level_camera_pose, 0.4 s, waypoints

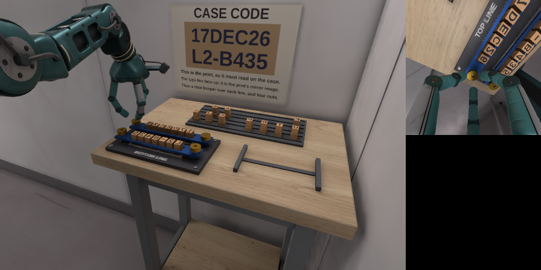R -195 280 624, -2 100 -5, -38 -5 -92, 31, tips 0 -24 152, 20 12 152, -21 12 152. Base. Camera 354, -1 50 87, 100 1 0
R451570406498600495462495408031t500500500i500500500m500500500 B500500500

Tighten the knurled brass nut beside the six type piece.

R451575406498600495466494406031t500501500m501499500
